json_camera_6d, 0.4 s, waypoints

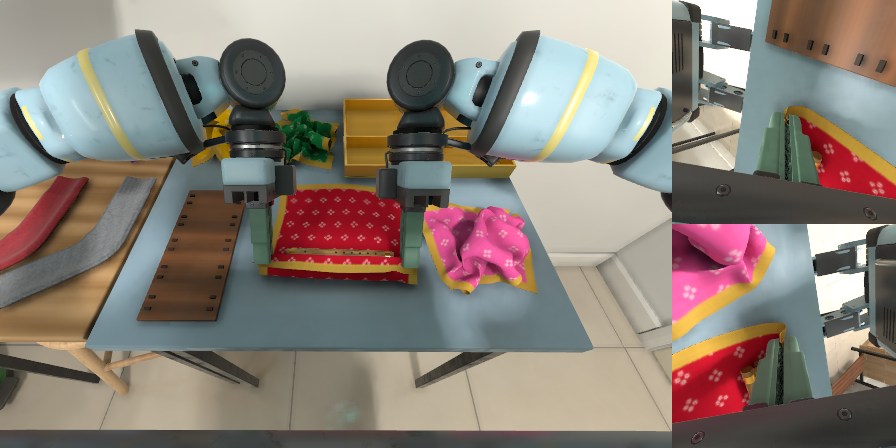R 95 43 366, 0 98 21, 0 21 -98, 2. L -95 38 370, 1 98 21, 1 -21 98, 2. Base. Head 0 54. Camera 363, 0 -58 -81
{"right": {"position": [0.095, 0.043, 0.366], "rotation": [1.000, 0.005, 0.000, -0.001, 0.210, -0.978], "gripper": 0.002}, "left": {"position": [-0.095, 0.038, 0.370], "rotation": [-1.000, 0.007, 0.007, 0.005, -0.207, 0.978], "gripper": 0.002}, "base": [0.000, 0.000, 0.000], "head": [0.002, 0.950]}

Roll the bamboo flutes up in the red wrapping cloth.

{"right": {"position": [0.095, 0.038, 0.377], "rotation": [1.000, 0.005, 0.001, 0.000, 0.081, -0.997], "gripper": 0.005}, "left": {"position": [-0.095, 0.033, 0.381], "rotation": [-1.000, 0.009, 0.005, 0.005, -0.082, 0.997], "gripper": 0.001}, "base": [0.000, 0.000, 0.000], "head": [0.001, 0.950]}
